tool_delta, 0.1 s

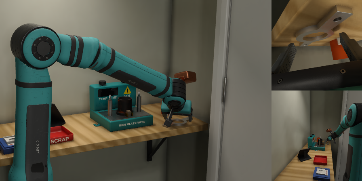R 179 547 1734, 15 65 74, -98 0 21, 88. Camera 573, 0 25 97, 100 -2 0

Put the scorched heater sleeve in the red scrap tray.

R499507453495501495500
